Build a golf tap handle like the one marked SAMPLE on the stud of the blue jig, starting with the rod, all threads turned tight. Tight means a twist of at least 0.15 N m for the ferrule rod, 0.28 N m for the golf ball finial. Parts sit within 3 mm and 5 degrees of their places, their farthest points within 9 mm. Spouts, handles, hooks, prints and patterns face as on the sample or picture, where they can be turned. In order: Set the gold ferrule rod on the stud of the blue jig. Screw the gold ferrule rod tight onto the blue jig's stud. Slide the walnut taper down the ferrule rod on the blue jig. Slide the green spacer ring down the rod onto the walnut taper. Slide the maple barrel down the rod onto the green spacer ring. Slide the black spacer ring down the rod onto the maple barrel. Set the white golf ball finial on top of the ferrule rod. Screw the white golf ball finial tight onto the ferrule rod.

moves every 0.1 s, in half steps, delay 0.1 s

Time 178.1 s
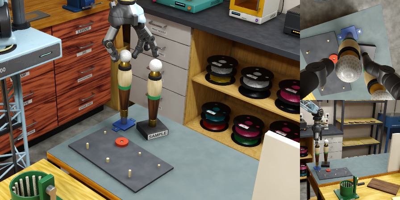C530 R487654592500600500584500555051t500461676i530602673m500535678r470602673e383535605

R500498500500422500500i500515490r500515490
R499500498500420500500t500501500i500512491r500513490
R500500500500422500500i500509493r500510492
R499498502500422500500i500505496
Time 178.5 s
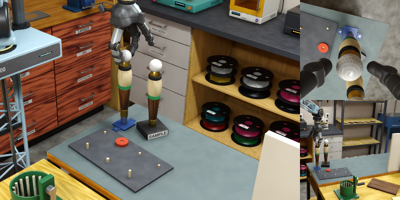C530 R487654592500600500543500590055t500459676i530621660m500538678r470620661e381538598

R500498500500422500500e491524452
R498500499500422500500
R500502500502422501500i500501499r500501499
R500500500502422501500
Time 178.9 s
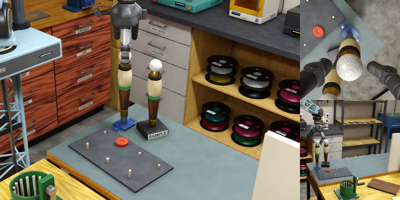C530 R487654592500600500489500599055t500460676i530623658m500538678r470624658e379542589

R500500500500424500500
R500500500500424500500i500502498
R500500500500422500500
R501500498500422500500
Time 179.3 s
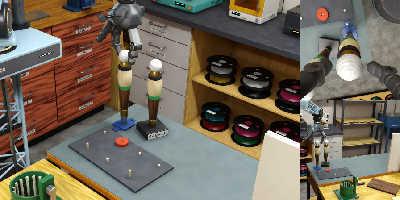C530 R487654592500600500439500579055t500460676i530623659m500538678r470624657e378548578

R498500499500422500500e498544441
R499500502500428500500
R500502500500454500500
R501500498500482500500
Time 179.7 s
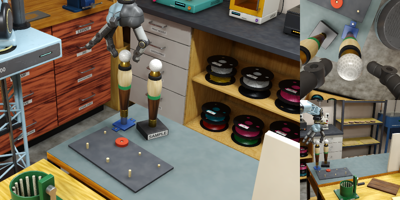C530 R487654591500600500407500537055t500460676i530623659m500538678r470625657e377556567

hold
R500500500
hold
hold
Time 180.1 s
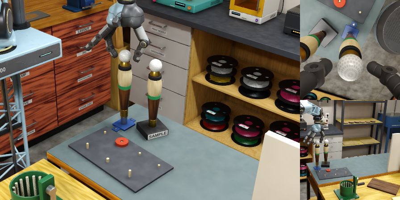C530 R487654591500600500406500534055t500460676i530623659m500538678r470625657e377558565

Rt500502500i500502498m500498500
Rt500505500m500494500
Rt500505500
Rt500505500m500494500
Rt500505500m500494500
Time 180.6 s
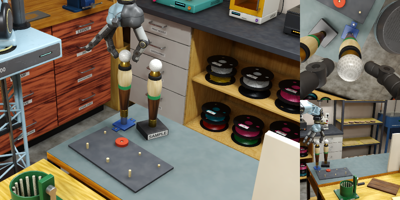C530 R487654591500600500406500535046t500463676i530622660m500533678r470625657e377558565

Rt500505500m500494500
Rt500505500m500499500
R500500500500504500500t500501500m500498499
R500500500500520500500t500510497i500501499m500482494r500497503
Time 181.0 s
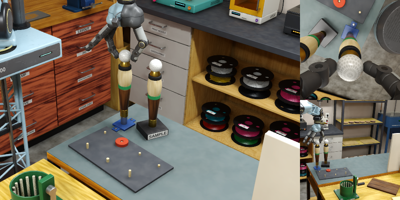C530 R487654592500600500406500535040t500467676i530622660m500531679r470625657e377558565

R499500502500540500500t500520493i500497502m500467487r500493506
R499498502500562500500t500528489i500494505m500457480r500493506
R499498502499576502500i500492506r500492506
R499496502499582502500i500494504r500492506
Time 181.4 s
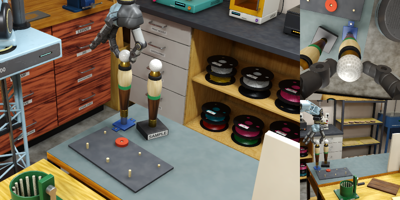C530 R487654592500600500422500563036t500469675i530615665m500528678r470618662e377553570

R499496502498584499500i500496503r500492506
R499496502498584499500i500499501r500492505
R499496502500582500500r500492505e505468554
R500496500500572500500m500459481r500492505
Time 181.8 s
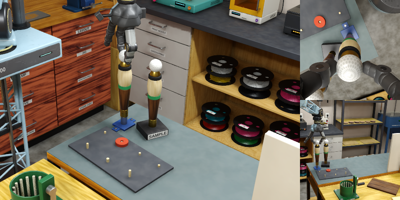C530 R487654592499600500470500596036t500469675i530608670m500528678r470609669e379545583

R500496500500562500500r500492505
R499496502498554499500i500499500r500492504
R499496502498554499500
R499496502498554499500
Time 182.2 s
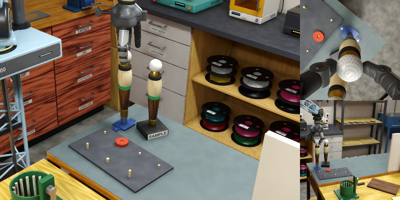C530 R487654592500600500513500599036t500469675i530607671m500528678r470599674e380541591

R499496502500554500500i500495503r500496501
R500496500500552500500i500493504
R500496500500552500500e503492524
R499496502498554499500
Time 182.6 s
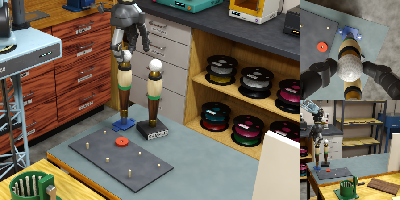C530 R487654592500600500548500588036t500469675i530602673m500528678r470594676e381538598

R499496502498554499500i500497501
R499496502500542500500
R499494502500528500500
R500496500500522500500i500497501
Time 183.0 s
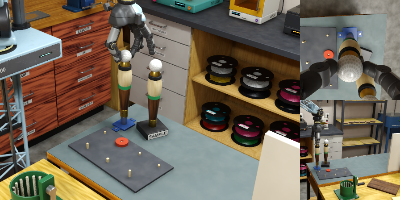C530 R487654592500600500573500569036t500469675i530598675m500528678r470594676e382536602

R500500500500494500500
hold
hold
hold
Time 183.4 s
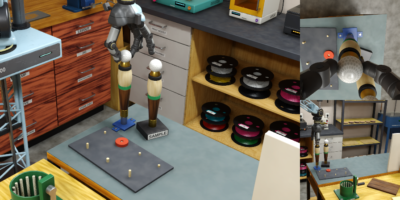C530 R487654592500600500572500570035t500469675i530596676m500528678r470594676e382536603

hold
Rt500516495i500499500m500476492
Rt500501500i500499500m500497500
R501500498500500500500t500499500i500501500m500501500
R501498498i500501500
R501488498t500500499
R501474498t500499500m500500499
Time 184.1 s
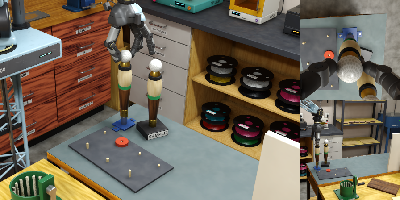C530 R487654592500600500572500569040t500467676i530596676m500530678r470594676e382536603

R500452500t500496500i500503498m500504500r500504498
R499436502t500492500i500516491m500509500r500515493
R500428500t500489500i500520489m500512500r500522488
R500430500t500490500i500519488m500510500r500520488
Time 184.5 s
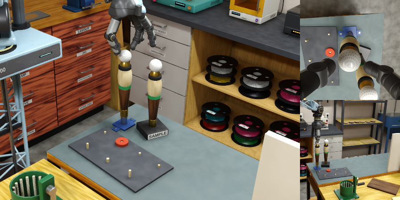C530 R487645592500600500572500569046t500464676i530600674m500533678r470599674e380534607

R500444500i500514490r500516489
R498462499i500505495r500510492
R499482498i500509492
R500494500i500505496r500503497
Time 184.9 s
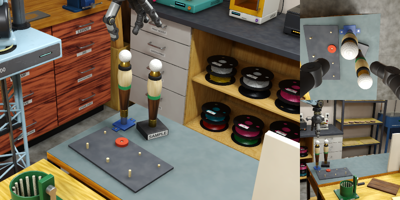C530 R487634592500600500572500569065t500455676i530618663m500543678r470621660e377532612

Ri500503497r500502498
Ri500505496
hold
hold
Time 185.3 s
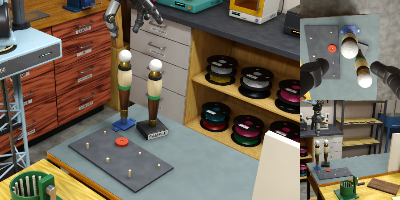C530 R487633592500600500572500569065t500454676i530621660m500543678r470624657e377532612

hold
hold
hold
hold
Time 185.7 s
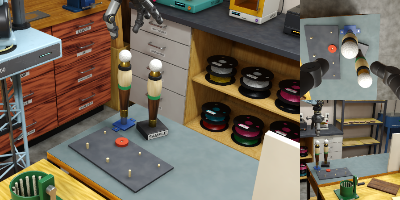C530 R487633592500600500572500569065t500454676i530625657m500543678r470624657e377532612

hold
hold
hold
hold
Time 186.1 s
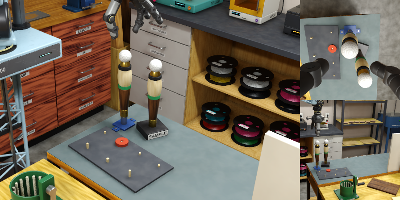C530 R487633592500600500572500569065t500454676i530625657m500543678r470624657e377532612

done
